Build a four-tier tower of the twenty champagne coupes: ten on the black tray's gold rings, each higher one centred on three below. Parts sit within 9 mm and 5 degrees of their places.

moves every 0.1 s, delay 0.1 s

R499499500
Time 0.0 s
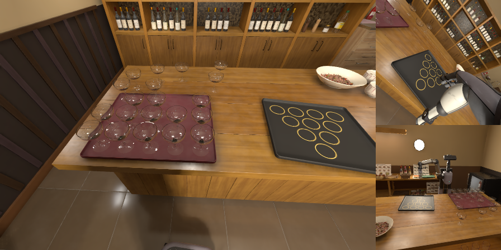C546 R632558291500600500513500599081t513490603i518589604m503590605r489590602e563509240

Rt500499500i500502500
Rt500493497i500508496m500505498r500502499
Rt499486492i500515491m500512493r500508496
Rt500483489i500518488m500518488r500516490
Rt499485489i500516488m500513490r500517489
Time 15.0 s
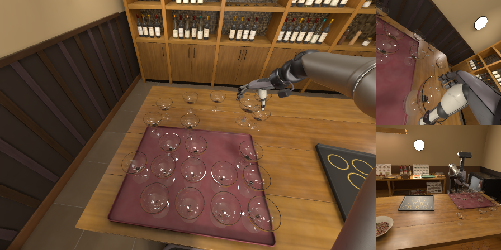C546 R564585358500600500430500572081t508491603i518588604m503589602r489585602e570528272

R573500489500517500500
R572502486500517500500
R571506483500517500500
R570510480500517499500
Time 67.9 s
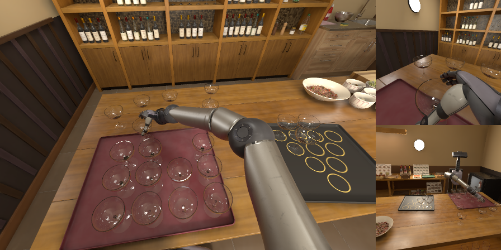C546 R450616360432571480472500596081t512483600i518596600m504596602r489597599e535560296

hold
Rt503503502i500496502m500495501r500495502
Rt502508504i501495502m499495501r499495502
Rt499504502i501495502m499495501r499495502
Rt497507503i500495502m500495501r500495502
Rt494510503i500495502m500495501r500495501
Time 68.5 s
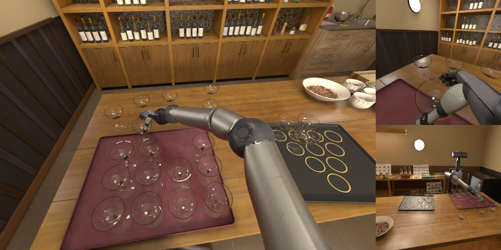C546 R450616360432571480472500596081t514488602i519592602m503591603r489592600e535560296

Rt493511503i500495502m500495501r500495501
Rt494511502i500495501m500495500r500495501
Rt495513502r500495501
R499500501r500495501
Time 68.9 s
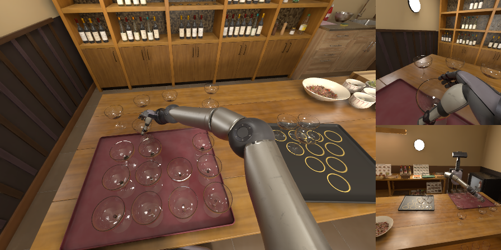C546 R450616360432571480472500596081t509490603i519589603m503588603r489586602e535560296

Rt498512503m500495501r500495501
Rt499509502i499496501r501495501
Rt500510503r501495501
hold
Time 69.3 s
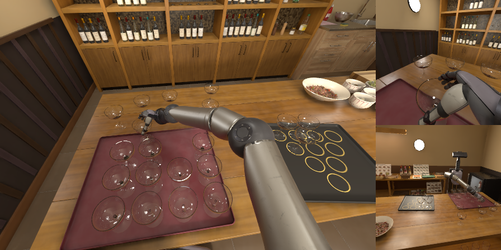C546 R450616360432571480472501596081t509490603i518588603m502588604r489582603e535560296

hold
R500493500
R501485501
R507476502501501500500
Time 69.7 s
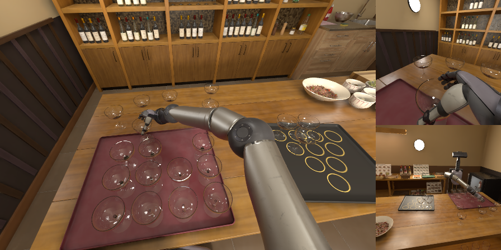C546 R450616360432571480472501596081t510489603i518588603m502587604r489581603e535560296

R516471504501503500500
R533470507501505500500
R548473510500508500500
R561474512500510501500t500511503
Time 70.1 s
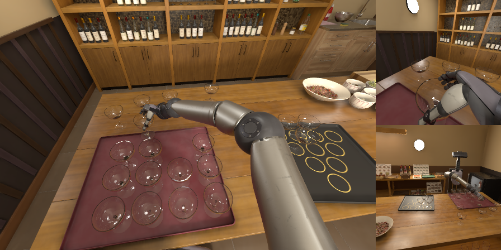C546 R454608361432571482474500597081t509489603i518588603m502587604r489582603e538554294

R567475513500511500500
R570476512500511500500
R570476511500512500500
R570477509500512500500
